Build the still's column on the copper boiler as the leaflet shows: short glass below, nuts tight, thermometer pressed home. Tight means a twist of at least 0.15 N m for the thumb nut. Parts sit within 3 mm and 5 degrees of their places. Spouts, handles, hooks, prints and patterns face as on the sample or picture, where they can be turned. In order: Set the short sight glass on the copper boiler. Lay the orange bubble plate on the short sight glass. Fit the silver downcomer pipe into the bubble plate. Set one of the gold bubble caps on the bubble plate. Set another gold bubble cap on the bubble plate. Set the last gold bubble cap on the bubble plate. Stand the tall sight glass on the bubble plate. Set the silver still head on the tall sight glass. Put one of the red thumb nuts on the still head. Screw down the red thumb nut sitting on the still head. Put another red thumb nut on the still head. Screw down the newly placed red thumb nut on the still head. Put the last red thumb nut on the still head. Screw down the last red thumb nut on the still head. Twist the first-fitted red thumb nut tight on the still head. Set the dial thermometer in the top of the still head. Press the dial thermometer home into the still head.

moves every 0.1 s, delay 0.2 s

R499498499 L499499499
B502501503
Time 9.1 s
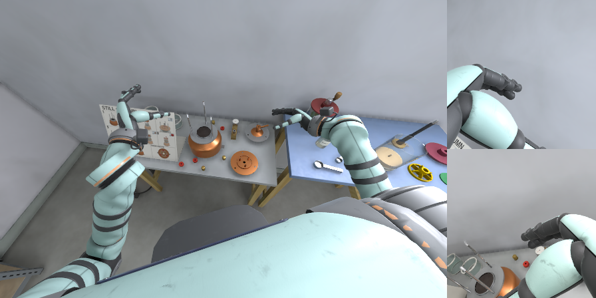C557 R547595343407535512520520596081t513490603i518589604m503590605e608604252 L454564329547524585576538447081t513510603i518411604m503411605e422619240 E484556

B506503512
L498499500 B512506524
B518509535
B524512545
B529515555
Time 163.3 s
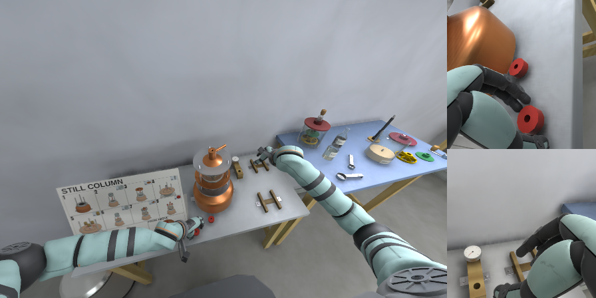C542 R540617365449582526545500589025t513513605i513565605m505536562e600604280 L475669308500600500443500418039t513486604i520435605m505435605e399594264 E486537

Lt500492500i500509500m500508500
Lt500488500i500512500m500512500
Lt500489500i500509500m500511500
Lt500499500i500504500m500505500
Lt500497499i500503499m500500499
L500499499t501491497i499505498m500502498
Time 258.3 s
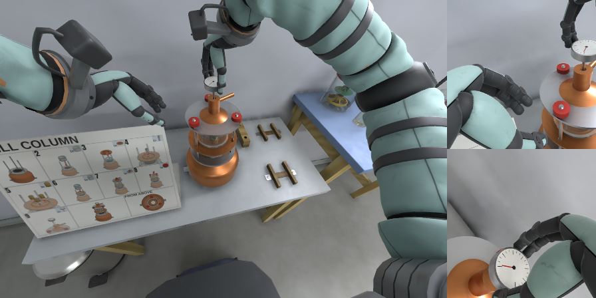C552 R498542332498600500459499591049t512509604i520570605m506570605e576529309 L473545305554582518532500405031t513483604i520439606m505439605e387517251 E486537

hold
hold
R501499499
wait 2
R501492499501500501500
R501486499503500502500
R501487498506500505500
R501490497510500508500e506512501
R502492497510501508500
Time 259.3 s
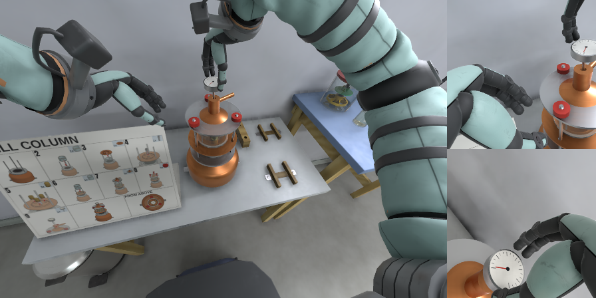C552 R498540332497600502459496591049t513509604i520570605m506570605e577528309 L473545305554582518532500405031t513483604i520439606m505439605e387517251 E486537

R502494498507501506500
hold
R500498498501500501500
hold
hold
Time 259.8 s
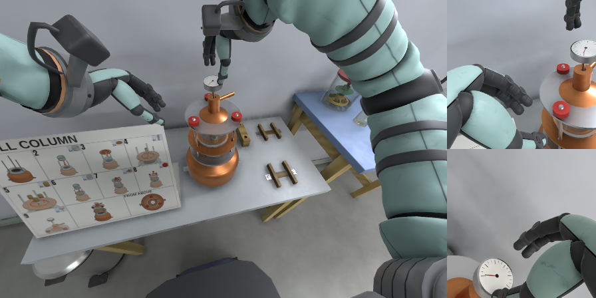C552 R498536331485598516461480590049t513509604i520570605m506570605e580531309 L473544305554582518531500405031t513483604i520439606m505439605e387516251 E486537

Ri500501500
Rt513507501i500509499m500504501
R500498499t535524495i501524495m500518502
Rt545544482i502541484m499537496
Rt532557467i502539479m498548484
Rt498560461i501523485
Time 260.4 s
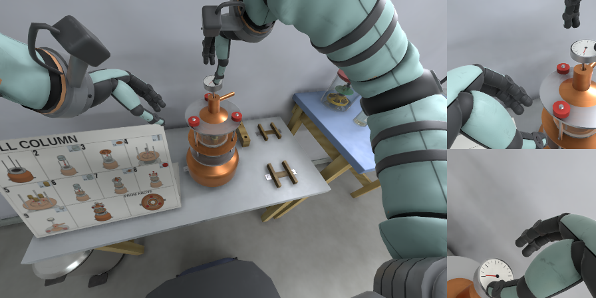C552 R498536331485598516462479590050t527515605i520580604m506576606e580531309 L473544305554582518532500405031t513483604i520439606m505439605e387516251 E486537

Rt487541471i500509492
Rt488520485i500505495m499508493
Rt496502499i497495505m499499501
Rt498487509i492470520m499470515
Rt491475512i492441524m500427505
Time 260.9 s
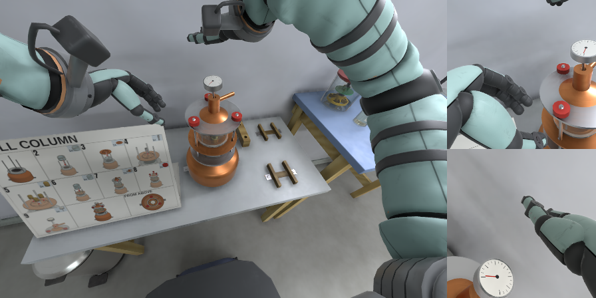C552 R498536331485598516462479590023t550586562i522618585m504624590e580531309 L473544305554582518531500405031t513483604i520439606m505439605e387516251 E486537

Rt481465507i496433513m502421475
Rt473463496i499454503m502446460
Rt480474495
Rt487486497i500496499
Rt494494498i500496499m500499495
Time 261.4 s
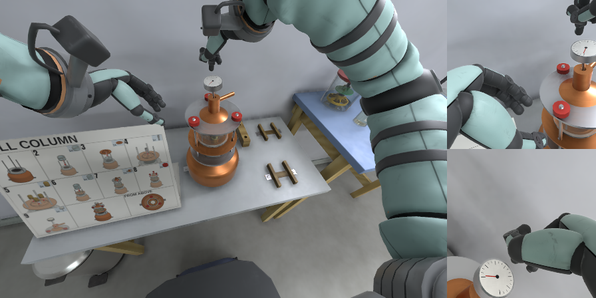C552 R498536331485598516462479590000t531553573i514549607m504541577e580531309 L473544305554582518532500405031t513483604i520439606m505439605e387516251 E486537

R500500498m500500496
R502503496i500497499
R503506495t499499499i500498499
R502507496
R501506498
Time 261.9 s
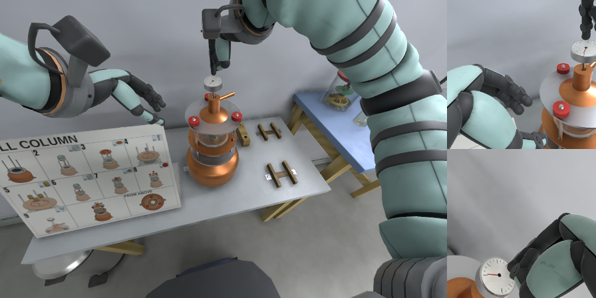C552 R498537331485598516462479590000t519538568i514541605m505537562e581532309 L473544305554582518531500405031t513483604i520439606m505439605e387516251 E486537

R501506499i500499500
R500508499i500498500
R499510499i500499500
R499513500i500499500
R499513500
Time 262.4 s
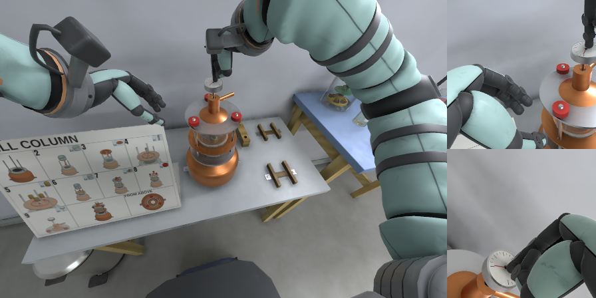C552 R499539331485597517462478590000t518537568i514541605m505537562e582534309 L473544305554582518532500405031t513483604i520439606m505439605e386517251 E486537

R499512499
R499515499i500499500
R499515500i500499500
Ri500499500
Ri500498499
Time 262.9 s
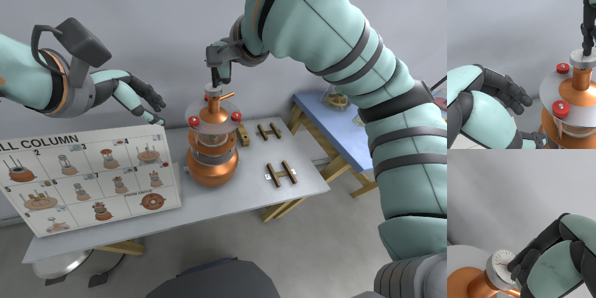C552 R499544331485597517462478590000t518537568i514541605m505537562e582537309 L473544306554582518532500405031t513483604i520439606m505439605e386517252 E486537

R500504498
hold
R500502499i500499500
R500495499i500499500
R500486499e495495501
